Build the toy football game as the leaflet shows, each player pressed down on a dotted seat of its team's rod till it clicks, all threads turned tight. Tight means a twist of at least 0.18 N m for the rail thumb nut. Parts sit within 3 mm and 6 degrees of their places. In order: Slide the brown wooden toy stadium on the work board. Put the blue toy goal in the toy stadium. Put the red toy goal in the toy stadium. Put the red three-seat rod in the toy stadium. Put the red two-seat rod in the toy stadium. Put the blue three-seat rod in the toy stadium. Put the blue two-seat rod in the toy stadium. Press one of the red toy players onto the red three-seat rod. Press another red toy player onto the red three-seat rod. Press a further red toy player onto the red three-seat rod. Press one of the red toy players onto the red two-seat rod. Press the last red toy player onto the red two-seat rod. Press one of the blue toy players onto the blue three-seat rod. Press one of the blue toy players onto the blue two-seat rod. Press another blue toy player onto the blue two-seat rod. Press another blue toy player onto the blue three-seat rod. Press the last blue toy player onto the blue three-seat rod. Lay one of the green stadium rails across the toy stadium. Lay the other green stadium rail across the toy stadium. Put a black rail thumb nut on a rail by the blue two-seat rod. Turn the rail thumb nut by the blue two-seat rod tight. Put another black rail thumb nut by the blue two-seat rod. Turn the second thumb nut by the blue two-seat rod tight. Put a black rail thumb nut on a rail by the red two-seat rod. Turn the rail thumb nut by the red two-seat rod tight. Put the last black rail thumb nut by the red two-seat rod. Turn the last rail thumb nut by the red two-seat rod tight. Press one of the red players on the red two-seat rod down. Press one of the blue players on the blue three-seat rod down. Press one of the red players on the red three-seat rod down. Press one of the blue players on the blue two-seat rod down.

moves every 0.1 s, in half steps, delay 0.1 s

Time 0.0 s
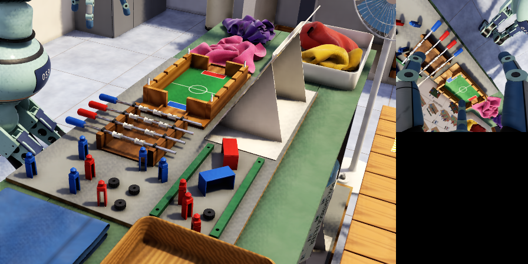C531 R437603567500600500505500600142t500418647i571541647m429541647e381517630

hold
B501499499
B503496497
B506491494
B509487490
B512482487
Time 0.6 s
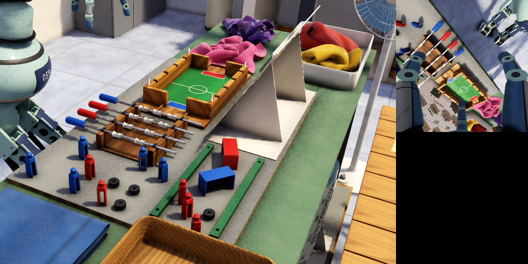C531 R437603565500600500506500600142t500418647i571541647m429541647e382517628

B515478484
B518475481
B519472479
B521469477
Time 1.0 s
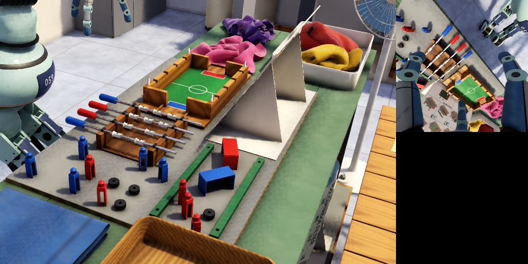C531 R439603552500600500511500599142t500418647i571541647m429541647e387517618

B523467476
B524465474
B525463473
B526461471
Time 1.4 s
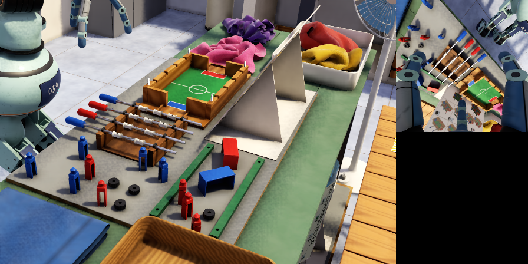C531 R441604532500600500518500598142t500418647i571541647m429541647e394517601

B526461471
B526462472
B526463473
B525463473
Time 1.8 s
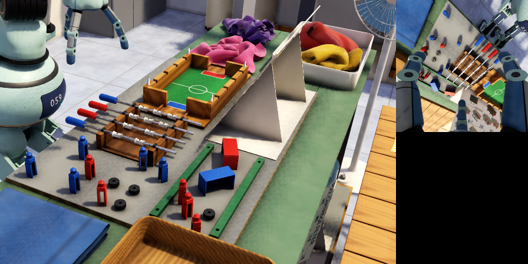C531 R442604508500600500527500596142t500418647i571541647m429541647e401517581

B523465474
B522466475
B521469477
B519473480
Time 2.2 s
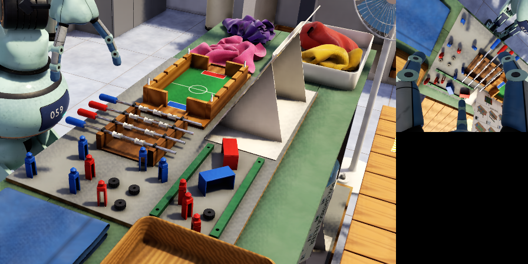C531 R440604483500600500535500594142t500418647i571541647m429541647e406517558

B517476482
B514480485
B511484488
B509488491
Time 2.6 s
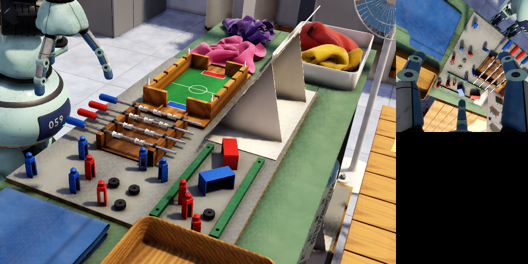C531 R438604469500600500540500592142t500418647i571541647m429541647e408517547

B506492494
hold
hold
hold
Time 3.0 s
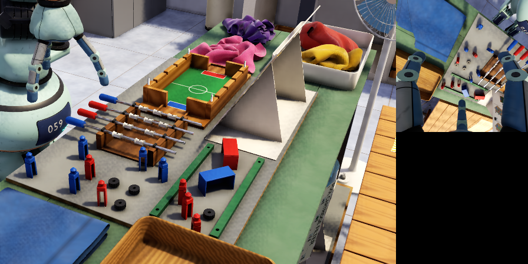C531 R437604465500600500541500591142t500418647i571541647m429541647e408517544

hold
hold
hold
hold
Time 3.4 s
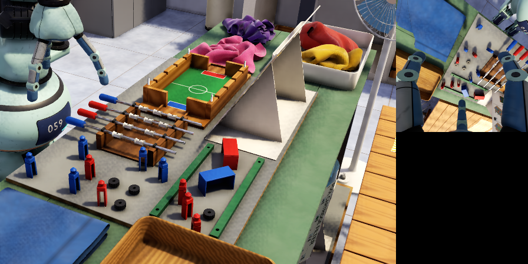C531 R437604466500600500541500591142t500418647i571541647m429541647e408517545

R510508531500496500500t500503500i497498500m503498500
R520516564500490500500t500512500i490494500m510494500
R527522594500482500500i490494500m510494500
R534526611500476500500t500510499i491495499m509495499
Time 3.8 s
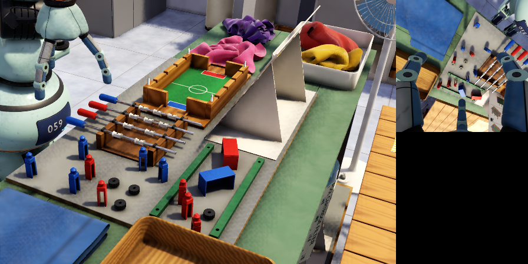C531 R439605472500600500538500593138t500423647i566538647m434538647e407516549

R538528621500472500500t500507499i491495499m509495499
R537530623502468500500t500505500i490495500m510495500
R538530621502466498500t500505500i489494500m511494500
R538530619502464498500t500506500i489494500m511494500
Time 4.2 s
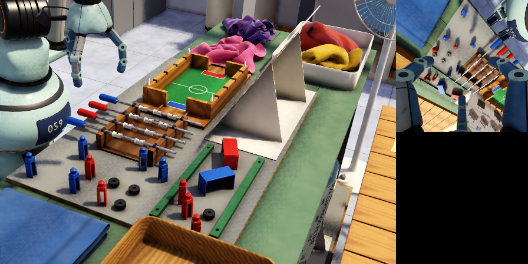C531 R448612501499600499515501599108t500435646i552530647m448530647e397513564

R538530621502460498500t500508500i490494500m510494500
R537530623502458500500t500509500i490494500m510494500
R538528621502458500500t500509500i490494500m510494500
R540530621504458498500t500509500i490494500m510494500
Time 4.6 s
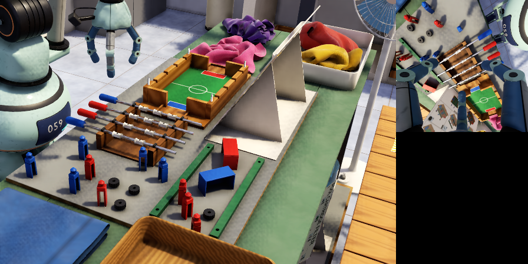C531 R455618524499600499489501599086t500443646i542524647m458524647e391513565

R539530625504456498500t500508500i490494500m510494500
R539530623502456498500t500512500i491495500m509495500
R539530623502456498500t500512500i496497500m504497500
R539530623504456500500t500512500i496498500m504498500
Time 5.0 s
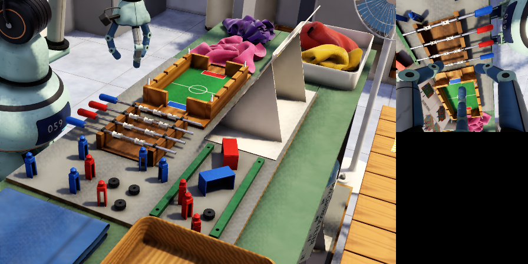C531 R463624550500600498458501591060t500455646i530517647m470517647e392513560

R539530623504458500500t500502500i498499500m502499500
R539530623504460498500t500503499i492495498m508495498
R539530623504462498500t500505500i499500500m501500500
R539534623504464500500t500504500
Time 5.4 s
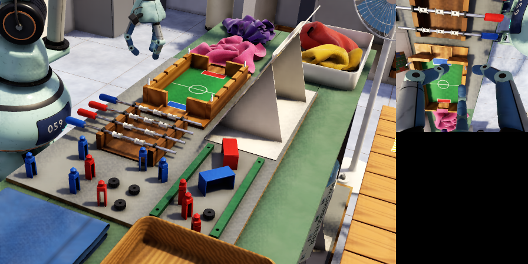C531 R473632580500600499429501571045t500464646i524514646m476514646e410515560

R542542621502466500500t500504501i503502501m497502501
R540548615502468498500
R535562607504472498500t500501500
R528572588504476500500
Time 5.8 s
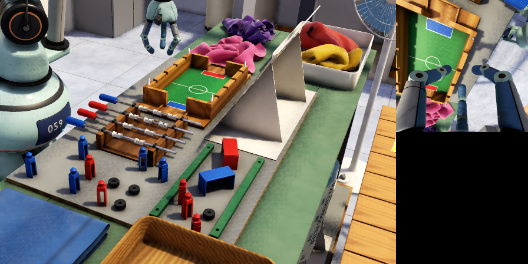C531 R480639603500600499415501553045t500469647i526515647m474515647e423520569

R520572556502484500500
R510562527502490498500
R503536508
hold
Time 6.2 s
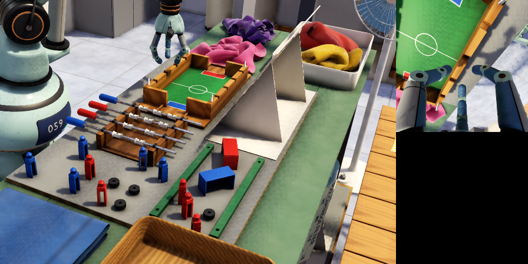C531 R483655616500600500409500541045t500469647i526515647m474515647e437528580

R502502500
hold
hold
R504508502
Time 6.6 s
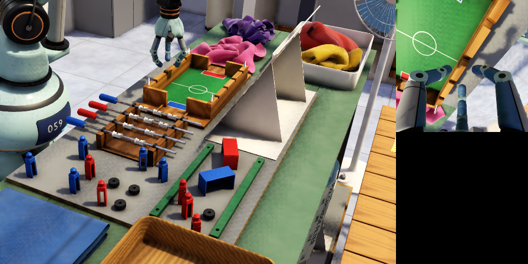C531 R484655616500600500409500541045t500469647i526515647m474515647e437528580

R506516504
R504524504
R502526502498500500500
R500524500
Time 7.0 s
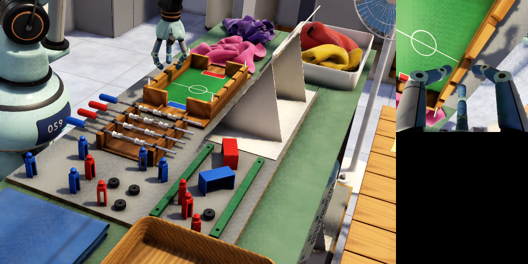C531 R485659617500600500409500541045t500469647i526515647m474515647e440530582

R500518500500500500500
hold
hold
R500500500
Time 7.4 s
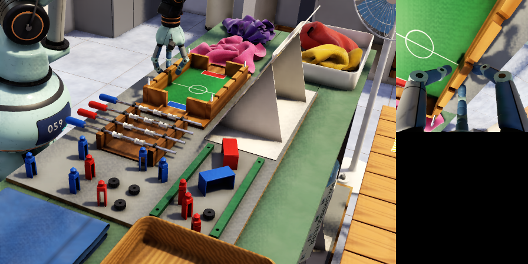C531 R485662617500600499409500541045t500469647i526515647m474515647e442532583

hold
Rt500507501i495497501m505497501
Rt500505502i496497501m504497501
Rt500506501i496497501m504497501
Rt500508500i495497500m505497500
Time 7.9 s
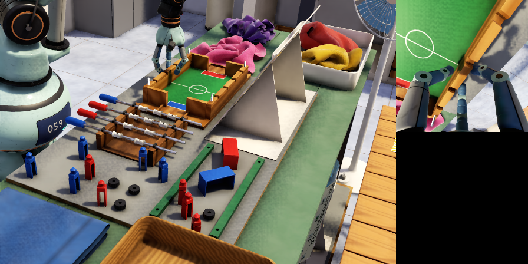C531 R485662617500600500409500541036t500475648i523513648m477513648e442532583

Rt500510498i494497499m506497499
Ri493496499m507496499
Rt500504499i494496498m506496498
Rt500505499i494495498m506495498
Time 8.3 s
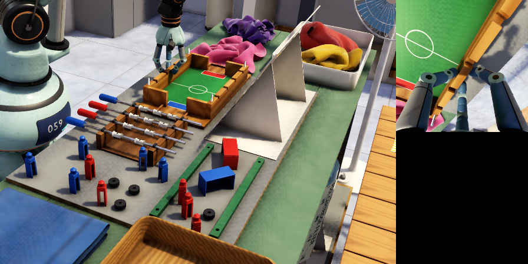C531 R484662617500600500409500541024t500482647i518511648m482511648e442532583

Rt500507499i494494498m506493498
Rt500509497i494492497m506492497
Rt500510496i494491496m506491496
Rt500511495i494490496m505490496
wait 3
R500500500t500502498i500498499m501498499
R496500502t500503497i500497498m501496498
R490500505t500505497i499495498m502495498
R481500509t500508496i498494498m503494497
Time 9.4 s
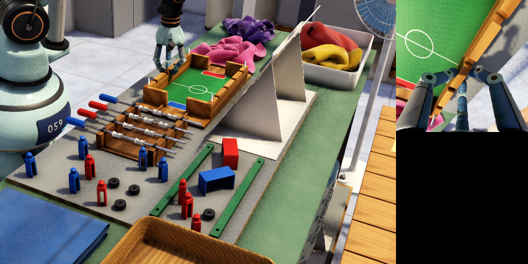C531 R484662617500600500409500541021t500481647i516510647m484510647e442531583

R477500510t500513495m503495498
R475500510i498497499
R475500510
R475500510
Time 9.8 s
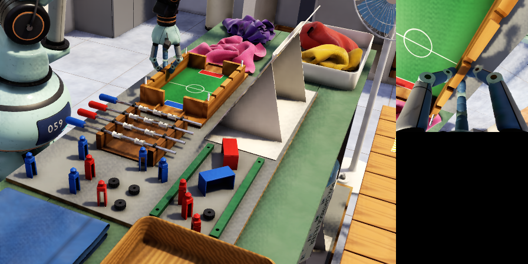C531 R481662618500600500409501541020t500480648i515507646m485507646e440531583

R475500510
R477500508
R481500507
R490500505
